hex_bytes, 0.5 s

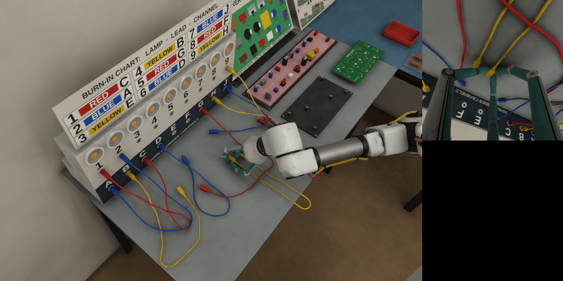R 75 945 589, -39 86 32, -63 0 -78, 12, tips 0 -15 199, 7 7 197, -9 7 199. Base. Camera 957, 1 82 58, 100 -1 0

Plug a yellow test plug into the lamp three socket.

8058037F47EF6177F0F5D80080080081B7F980C7FA7F4800800800800
